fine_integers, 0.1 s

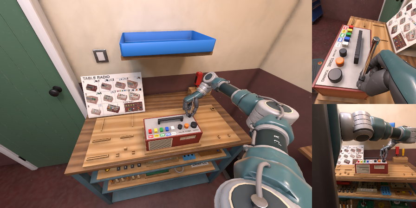R 441 -461 156, -36 24 -90, 58 82 -1, 5, tips 15 31 125, 16 58 126, 6 44 74, -10 40 66, -22 39 60. Base. Head -31 40. Camera 127 -49 636, 66 -39 -64, -51 -86 0
44110,-46055,15600,-8188,-25793,-1764,484,1493,3085,12467,1585,5762,12630,575,4375,7430,-1031,4037,6551,-2160,3893,5957,0,0,0,-5325,6943

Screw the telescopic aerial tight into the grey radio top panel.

43955,-46204,15553,-11665,-24627,-2587,0,1801,5899,11312,2095,3216,11330,578,4371,7136,-1031,4037,6304,-2062,3894,5759,5,8,-3,-5323,6943
